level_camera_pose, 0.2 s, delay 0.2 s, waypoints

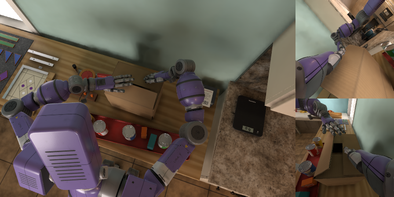R 65 957 394, -9 88 -46, -73 26 63, 30, tips 56 104 74, 27 143 97, 5 153 102, -17 146 97. L -147 969 409, 52 84 16, -84 54 -10, 30, tips 56 -104 74, 26 -145 95, 5 -154 100, -18 -145 98. Base. Camera 1219, 1 94 34, 100 -1 0
R516739349491588454427526563030t500500500i500500500m500500500r500500500 L463742352552584516416554490030t500500500i500500500m500500500r500500500 B500500500

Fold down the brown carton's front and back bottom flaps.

R517741348493587451427529562030i501500500m500499500r498492509 L463743353550585516415552490028t499500500i501504501m500502503 B501501500
